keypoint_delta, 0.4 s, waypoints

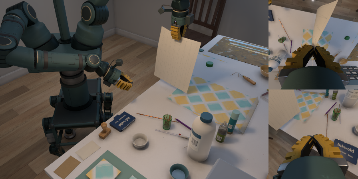R -28 608 842, 82 57 -5, -7 0 -100, 0. L 193 413 939, 6 100 7, 64 -9 77, 0. Camera 731, 0 60 80, 100 1 0

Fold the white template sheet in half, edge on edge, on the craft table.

R500500500
